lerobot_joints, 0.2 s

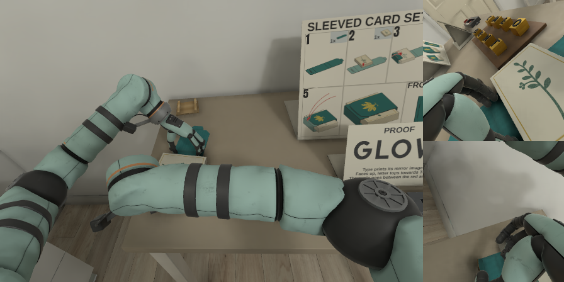R joints 105 -8 -74 75 71 -83 88, 392 300 19, 1 2 -100, 71 71 2, 29, tips 14 10 91, 13 67 91, 5 36 62. L joints 53 58 -17 84 134 -109 -18, 546 282 14, -10 -4 -99, -18 98 -3, 55, tips 12 -6 104, 18 -73 105, 3 -74 105. Torso joints 132. Base. Head 22 30. Camera 221 34 439, 64 32 -70, 36 -93 -10
{"right_j1.pos": 104.6, "right_j2.pos": -7.7, "right_j3.pos": -74.2, "right_j4.pos": 74.6, "right_j5.pos": 71.2, "right_j6.pos": -83.1, "right_j7.pos": 88.2, "right_grip.pos": 36, "right_thumb_x.pos": 14.4, "right_thumb_y.pos": 10.1, "right_thumb_z.pos": 90.7, "right_index_x.pos": 13.2, "right_index_y.pos": 67.3, "right_index_z.pos": 91.5, "right_middle_x.pos": 5.4, "right_middle_y.pos": 36.3, "right_middle_z.pos": 62.0, "left_j1.pos": 52.6, "left_j2.pos": 57.8, "left_j3.pos": -17.2, "left_j4.pos": 83.7, "left_j5.pos": 133.6, "left_j6.pos": -108.9, "left_j7.pos": -18.5, "left_grip.pos": 68, "left_thumb_x.pos": 12.4, "left_thumb_y.pos": -6.0, "left_thumb_z.pos": 104.2, "left_index_x.pos": 17.6, "left_index_y.pos": -72.8, "left_index_z.pos": 105.1, "left_middle_x.pos": 3.1, "left_middle_y.pos": -73.7, "left_middle_z.pos": 105.2, "t1.pos": 131.7, "forward.pos": 0.0, "left.pos": 0.0, "turn_left.pos": 0.0, "pan.pos": 21.8, "tilt.pos": 29.8}

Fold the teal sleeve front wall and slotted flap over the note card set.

{"right_j1.pos": 103.8, "right_j2.pos": -8.1, "right_j3.pos": -72.6, "right_j4.pos": 72.5, "right_j5.pos": 70.8, "right_j6.pos": -82.9, "right_j7.pos": 85.3, "right_grip.pos": 31, "right_thumb_x.pos": 9.9, "right_thumb_y.pos": 14.5, "right_thumb_z.pos": 89.1, "right_index_x.pos": 13.4, "right_index_y.pos": 67.2, "right_index_z.pos": 91.4, "right_middle_x.pos": 5.4, "right_middle_y.pos": 36.2, "right_middle_z.pos": 62.8, "left_j1.pos": 52.1, "left_j2.pos": 57.2, "left_j3.pos": -17.6, "left_j4.pos": 82.9, "left_j5.pos": 133.1, "left_j6.pos": -108.9, "left_j7.pos": -18.9, "left_grip.pos": 67, "left_thumb_x.pos": 17.0, "left_thumb_y.pos": -7.0, "left_thumb_z.pos": 104.9, "left_index_x.pos": 17.6, "left_index_y.pos": -73.0, "left_index_z.pos": 105.1, "left_middle_x.pos": 4.1, "left_middle_y.pos": -72.7, "left_middle_z.pos": 106.2, "t1.pos": 131.7, "forward.pos": 0.1, "left.pos": 0.0, "turn_left.pos": 0.0, "pan.pos": 21.8, "tilt.pos": 29.8}
